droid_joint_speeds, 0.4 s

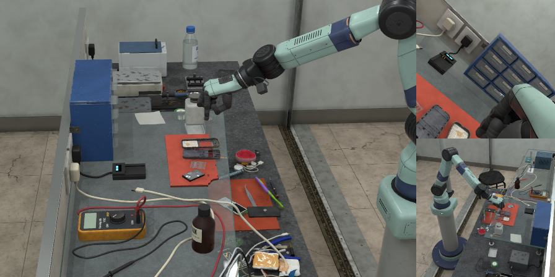R joints -94 24 -28 99 82 22 -89, 160 615 105, 7 30 -95, -4 95 30, 0, tips 21 44 80, 18 48 125, 6 44 74, -10 40 67, -23 39 60. Camera -1597 829 1022, 87 -11 -49, -11 -99 3

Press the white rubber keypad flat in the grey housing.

[0.00, 0.00, 0.00, 0.00, 0.00, 0.00, 0.00, 0.76, -0.012, -0.076, 0.103, -0.007, 0.108, 0.006, 0.000, 0.000, 0.000, 0.000, 0.000, 0.000, 0.002, 0.000, 0.000]
